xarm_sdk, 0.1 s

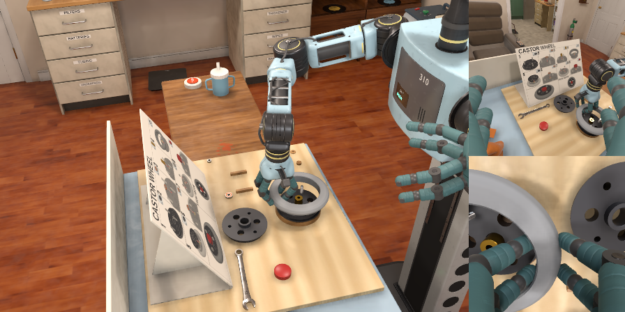R 461 -2 84, 2 -2 -100, 100 0 2, 18, tips 18 -17 130, 19 17 131, -19 17 131, -19 -18 130. L 334 346 445, 78 -56 -28, -55 -83 11, 112, tips 19 66 131, 19 -66 131, -19 -66 131, -19 66 131. Base. Camera 721 883 942, -14 -78 -62, -98 21 -4
right.set_servo_cartesian([461.1, -2.3, 84.1, 179.0, 1.1, 89.9])
right.set_gripper_position(135)
right.move_thumb(17.7, -17.1, 129.8)
right.move_index(18.6, 16.8, 130.7)
right.move_middle(-18.6, 16.7, 130.8)
right.move_ring(-18.6, -17.6, 130.4)
left.set_servo_cartesian([334.0, 345.8, 445.1, 158.4, -72.8, -12.8])
left.set_gripper_position(850)
left.move_thumb(18.6, 66.1, 131.0)
left.move_index(18.6, -66.1, 131.0)
left.move_middle(-18.6, -66.1, 131.0)
left.move_ring(-18.6, 66.2, 131.0)
base.move(0.0, 0.0, 0.0)

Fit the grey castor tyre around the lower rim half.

right.set_servo_cartesian([461.0, -2.5, 71.2, 179.1, 1.2, 90.0])
right.set_gripper_position(22)
right.move_thumb(18.7, 13.9, 111.8)
right.move_index(17.6, -29.2, 94.7)
right.move_middle(-19.6, -30.3, 93.8)
right.move_ring(-19.6, 27.4, 95.4)
left.set_servo_cartesian([334.0, 345.9, 445.1, 158.6, -72.8, -13.0])
base.move(-0.1, 0.1, 0.0)
